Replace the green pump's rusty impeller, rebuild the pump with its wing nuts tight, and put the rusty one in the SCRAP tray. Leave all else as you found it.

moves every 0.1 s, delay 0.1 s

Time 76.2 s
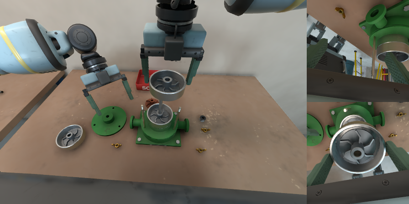C550 R507550310500600500600500494102e580501285 L464579310531583455583500556110e386534288

L454515488512514506500e475499477
R501498499 L454516488512514506500e474499474
L455517488511514505500e474503472
L456518488511515504500e474506469
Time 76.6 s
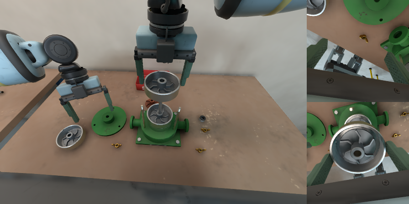C550 R504551311500600500600500494102e578501286 L444586305514593465593499537110e374534278

L457517490512515503500e475506466
L458518490513514503500
L460519490513514502500
L465519491512514502500
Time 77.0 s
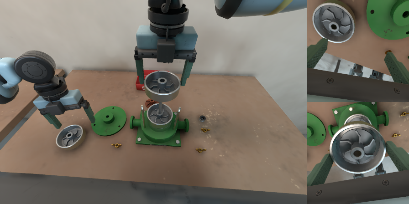C550 R505552311500600500600500494102e578501286 L423595300503599483599500514110e360538258

L471518493511513501500
L481514496509511500500
L490510498507507500500
L496505500504504500500
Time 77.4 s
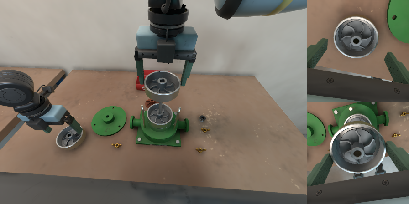C550 R505551311500600500600500494102e578501286 L412602298500600498600500496110e355541246

L499502500501501500500
hold
hold
hold
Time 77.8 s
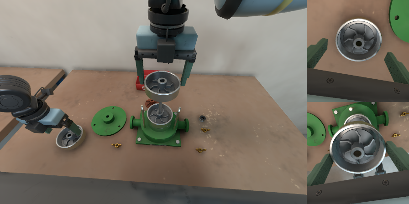C550 R505551311500600500600500494102e578501286 L411603298500600500600500494110e355541245

hold
hold
L501501500
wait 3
R500503500 L500505500
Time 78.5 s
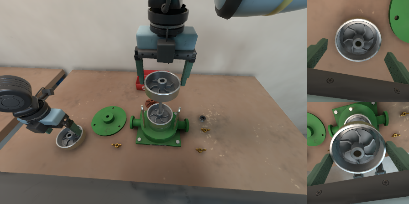C550 R505551311500600500600500494102e578501285 L411603298500600500600500494110e355541245

R500508500 L500511500
R500512500 L500518501
R500514500 L500523501
R500519500 L500521500
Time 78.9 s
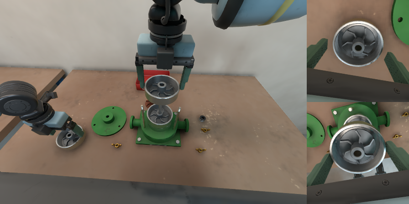C550 R505556311500600500600500494102e578503286 L411609298500600500600500494110e355542246

R500523500 L500516499
R500527500e499510505 L500512499
R500530500e500511505 L500510500
R500533499e500514506 L500506500
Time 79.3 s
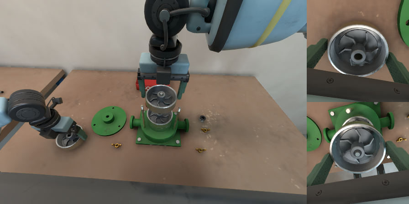C550 R505567311500600500600500494102e579507288 L412616298500600500600500494110e356544247

R500534499e500515506 L500503500500500500474
R500527500
R500517500 L500501500
R500510500
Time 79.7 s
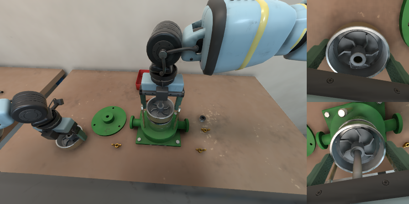C550 R505581311500600500600500494102e579513291 L411617298500600500600500494102e356544247

R500508499
L500497500
R500502499 L500492500
L500482500
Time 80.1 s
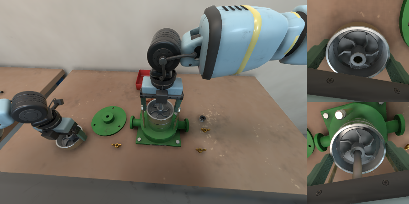C550 R505583311500600500600500494102e579515292 L412616298500600500600500494102e356544247

L500475500
L500467501
L500465501
L500473500
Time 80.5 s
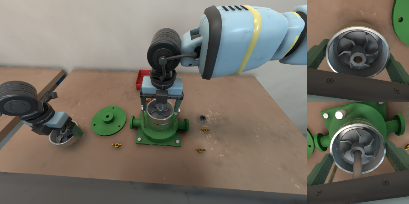C550 R505583311500600500600500494102e579515292 L411605298500600500600500494102e356542246

L500483500
L500491500
hold
hold
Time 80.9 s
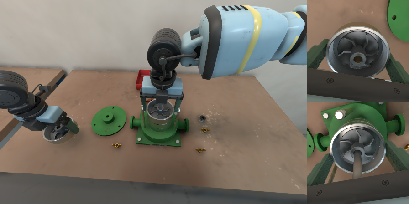C550 R505583311500600500600500494102e579515292 L411600298500600500600500494102e355541245

R500503499500500500510
L501498500
R500502499 L506495501e502495507
R500498499 L513491502
R500493499 L524484505
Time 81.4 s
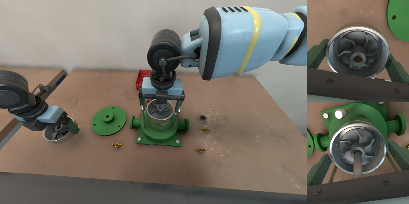C550 R505584311500600501600500494110e579515292 L413599298500600500600500494102e356540248

R500485500 L534478506
R501474500 L541473507
R501465500 L543471508
R501461499e499480492 L544470508e526481540
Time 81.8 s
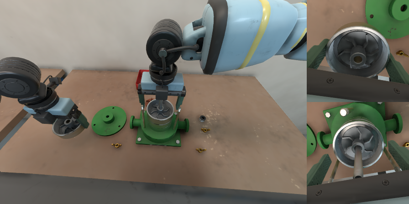C550 R504578311500600500600500494110e579513291 L426591301500600500600500494102e361537259

R501462499e499481492 L544470508e529479539
R505468499e503485492 L544470508e532479537
R512476499499500500460 L545470508e535480534
R523483500500500500460 L545471508e537480531
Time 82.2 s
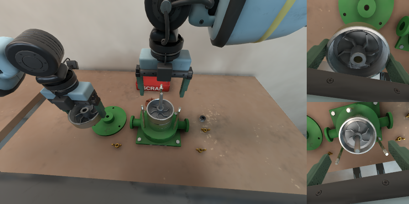C550 R505562311500600500600500494110e580505287 L445579304500600500600500494102e373528276

R533488501500500500460 L546471508e539479528
R542499503500500500460 L546472508e541480525
R546509506500500500470 L546473508e542481522
R547520508 L547475507e543482519
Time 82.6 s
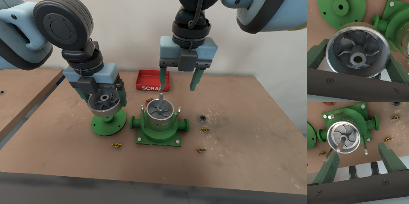C550 R518557311500600500600500494068e591504283 L464567307500600500600500494102e390520288

R544527509 L548476507e546484517
R541535509 L548480506e547486514
R538538510 L549482505e549487511
R534541510 L548488503e547489508
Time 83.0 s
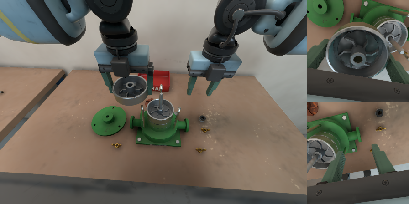C550 R538568315500600500600500494052e606512278 L485558310500600500600500494102e410513296

R531544509 L544493502e542492505
R527545509 L531498501
R524547508 L519501500
R519546507 L508500500
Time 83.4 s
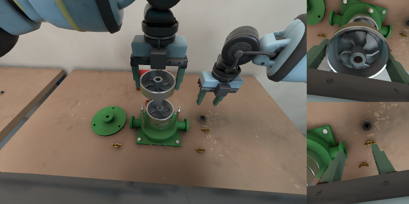C550 R553590320500600500600500494052e616526275 L504555312500600500600500494102e429510299

R514543505
R508533503
R504520501
R501509500
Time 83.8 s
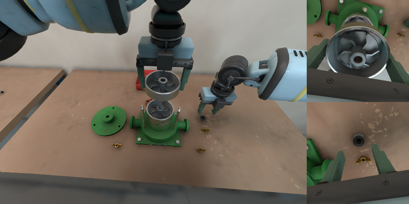C550 R558606322500600500600500494052e617533275 L505556312500600500600500494102e430510299

hold
hold
hold
hold
R500507500500500500490e499500501 L500503499
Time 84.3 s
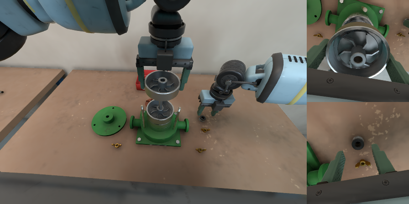C550 R558608322500600500600500494052e618533275 L505556312500600500600500494102e430510299

R500516500e497504503 L500509499
R500520500 L500514499
R500520500 L500516500
R500517500 L500520499
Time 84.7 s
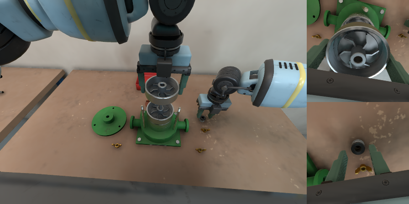C550 R558615322500600500600500494042e617535276 L505561311500600500600500494102e429512300

R500513500500500500471 L500523499
R500508499 L500528499
R500504499 L499529500
L500525500
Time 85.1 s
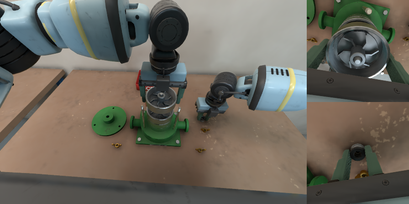C550 R558619322500600500600500494027e616538277 L505574312500600500600500494102e428520302

R500504499 L500517500e502507502
L500511500e502504501
R500503499 L500509500e500504501
R500499499 L500505500e500502500
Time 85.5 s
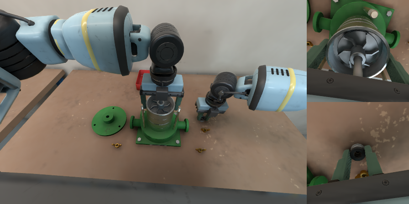C550 R558618322500600500600500494027e616538277 L505580311500600500600500494102e429522303

R500494499 Le501500501
R501484500
R500476500
R500471500
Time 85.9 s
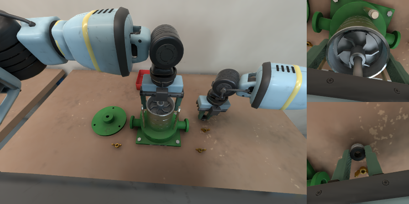C550 R559614322500600500600500494027e617537276 L505581311500600500600500494102e429523303

R500469500e502482496
R500476500
R500484500
R500493500
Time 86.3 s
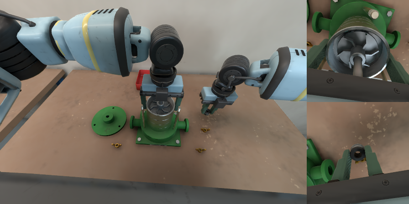C550 R558603322500600500600500494027e618530275 L505581312500600500600500494102e429523303

hold
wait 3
R500500501
hold
R500500501
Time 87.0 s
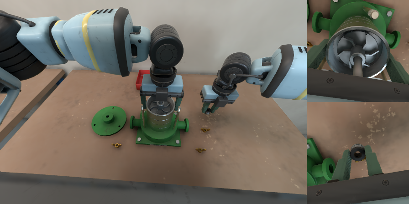C550 R558602322500600500600500494027e618530275 L505581311500600500600500494102e428523303

hold
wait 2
L500503500500500500510
L500502500
hold
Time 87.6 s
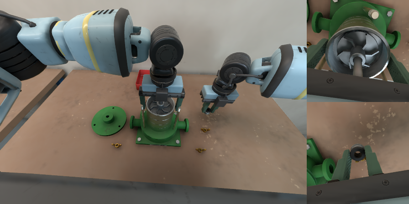C550 R558602322500600500600500494027e618530275 L505581311500600500600500494110e429523303

L500497500
L500492500
L500485500
L500475500
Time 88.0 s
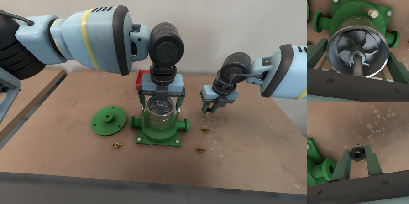C550 R558602322500600500600500494027e618530275 L505578311500600500600500494110e428522303

R499499500 L500466500e502481495
R495495499 L500462500e502479494
R490489497 L498464500e501481494
R481479495 L493471501
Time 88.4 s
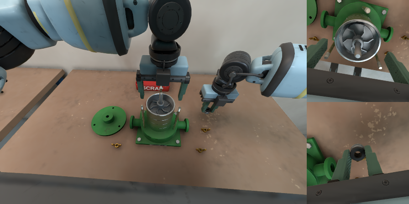C550 R557600322500600500600500494027e617529275 L505564311500600500600500494110e428515301

R474470493 L486479502500500500468
R470462492 L475486503
R468458491e483476507 L466492504
R467457490e480474507 L459502505
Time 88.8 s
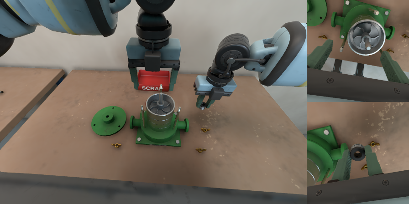C550 R546586319500600500600500494027e612523278 L497556312500600500600500494085e423511299

R466458490e477476508 L455511505
R465460491e474479509 L454521506
R462462492e472478508 L455527507
R459467493e467479509 L458532507
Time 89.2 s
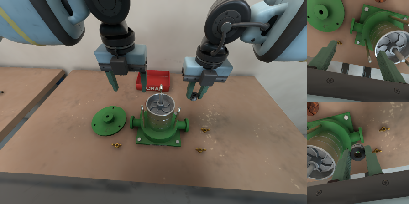C550 R531568315500600500600500494027e603513281 L478562315501600500600499494078e406515296

R457471494e463481509 L460535507
R456481496e461485509 L463539507
R458490498 L464541506
R468497499 L467541506
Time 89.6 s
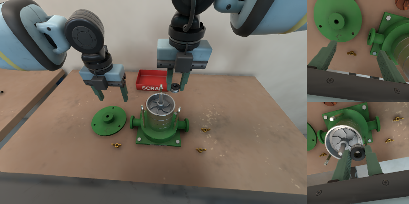C550 R512558312500600500600500494027e587505285 L461578318500600500600500494078e391525290

R480502500 L469543506
R491502501 L473542505e483516488
L478538504e487513490
L485529503
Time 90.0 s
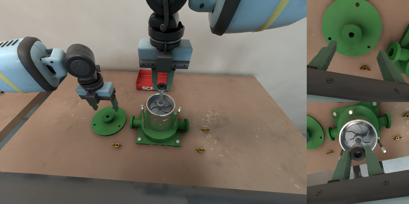C550 R505558312500600500600500494027e578505287 L448596320500600500600500494078e381535285

L492519501
L498508501
hold
hold
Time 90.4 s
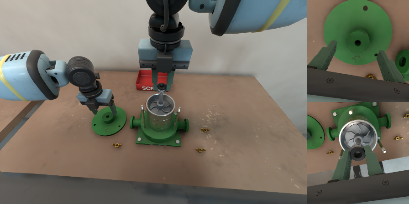C550 R505558312500600500600500494027e578504287 L445603321500600500600500494078e379538283

L500500500
R500501500 L500501500500500500489
R501505500 L500508500
R501509500 L499516501
R500511500 L499520501
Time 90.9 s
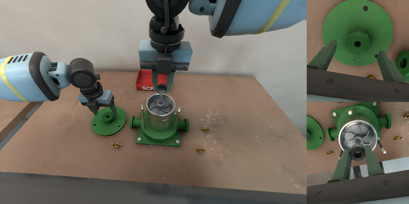C550 R505560312500600500600500494027e578505288 L445606321500600500600500494078e379539283

R500511500 L500520501
R500514500 L500517500
R500522500 L500514500500500500469
R500526499 L500508501
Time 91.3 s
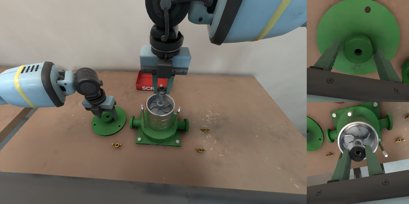C550 R505565312499600500600501494028e579508289 L445614321500600500600500494053e380544284

R501524501 L500504501
R501525502
R501519502
R501518502 L499500501
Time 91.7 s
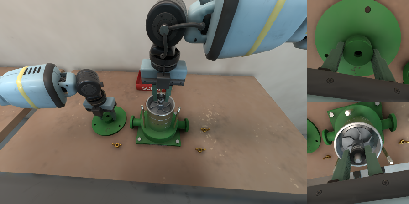C550 R505572312499600500600501494027e579511291 L445614322500600500600500494052e380544284

R501517502 L499495501
R501513502 L499485501
L500474501
L502463503e499481499
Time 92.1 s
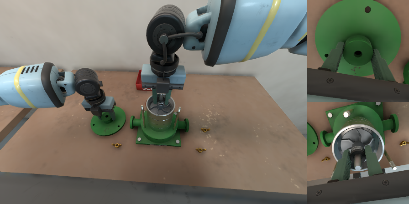C550 R505574312500600500600500494027e580512291 L445611321500600499600500494052e379542283

L502456502
L501464502
L501477501
L500489501
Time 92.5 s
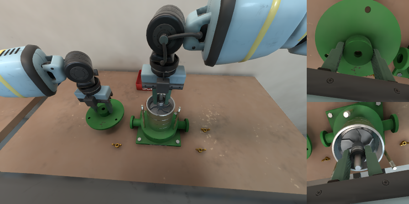C550 R505574312500600500600500494027e579512291 L445599321500600500600500494052e379537283

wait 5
L501495501
hold
hold
hold
R501507501500500500525
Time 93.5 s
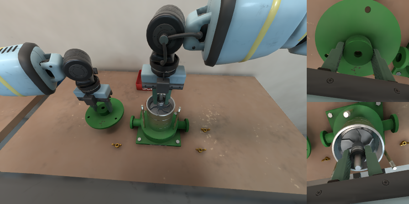C550 R505574312500600500600500494027e579512291 L445598321500600500600500494052e379536283

hold
R501504501
R500497500
R500491499
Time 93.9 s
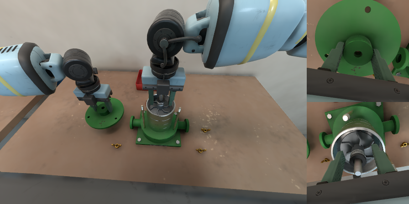C550 R505576312500600500600500494052e580513290 L445598321500600500600500494052e379536282

R500485499e498491497 L501493499
R500475499e498484494 L502488499
R501468498 L505481499
R505469498 L511469498
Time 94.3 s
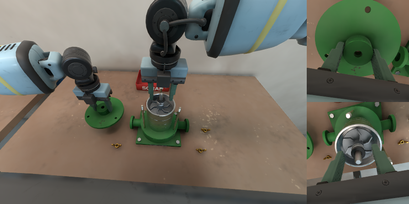C550 R505565312500600500600500494052e579507288 L446595321500600500600500494052e379535283

R512475498500500500510 L517458497
R521482498 L523451496e514475509
R529490497 L526449495e519474510
R536500496 L529450494e523474511
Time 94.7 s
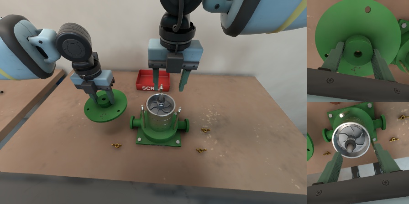C550 R511558312500600500600500494062e583505286 L453580320500600500600500494052e383529285

R542509495 L532453493e525475511
R544520495 L536458492e529477512
R543528495 L539459492e533477512
R539536495 L543464492e536477511
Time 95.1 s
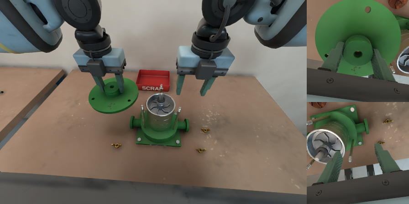C550 R531565310499600500600501494062e603510279 L470560316500600500600500494052e398517292

R536539496 L545470491e539479510
R533540496 L549477491e544482510
R531543496 L550483492e546487509
R529544497 L548490493e544491507
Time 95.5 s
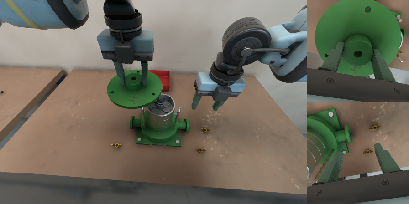C550 R544580309500600500600500494062e613517275 L488552313500600500600500494052e411511296

R527546496 L543497494e540494505
R522543497 L532499496e530497503
R517540497 L519499498e518498501
R511530498 L507498500e508499500
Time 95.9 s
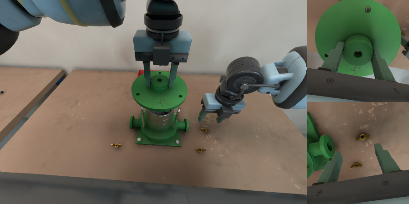C550 R555600307500600500600500494062e621527271 L504552311500600500600500493052e428509298

R506518499 Le502497499
R502508500
L499494499
R500500499
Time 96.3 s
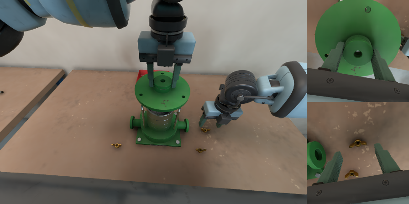C550 R558607307500600500600500494062e623532270 L505553311500600500600500494052e430509298

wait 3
R499499499 L499494498
hold
R500499498
L500494499
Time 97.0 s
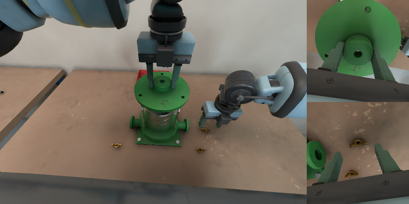C550 R557607307500600500600500494062e623532270 L505553311500600500600500493052e430509298

hold
hold
R500508500500501500492 L500499499
R500516500 L500505499
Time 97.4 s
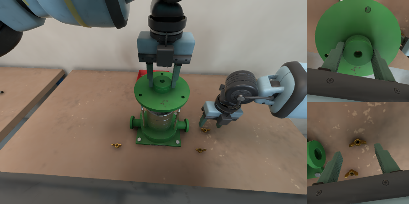C550 R557607307500600500600500494062e623532270 L505553311500600500600500494052e430509298

R500521500 L500512499
R500520500 L500515499
R500518500 L500514499e499506502
R500513499500500500470 L500510499e500503501
